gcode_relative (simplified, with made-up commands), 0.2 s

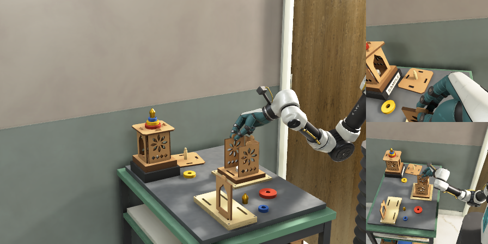R 473 -404 158, 68 4 -73, 3 -100 -2, 1, tips 16 38 124, 25 53 126, 5 54 125, -10 38 59, -21 39 54. Base. Camera 1238 1063 748, -34 -89 -31, -93 37 -2

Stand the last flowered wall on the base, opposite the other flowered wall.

G91 G1 X0.0 Y0.0 Z0.0 A0.0 B0.0 C0.0 S0.0
M100 (thumb) -1.4 -17.9 7.1
M100 (index) 2.9 9.2 3.6
M100 (middle) 0.2 7.6 4.0
M100 (little) -0.7 -1.0 -0.4
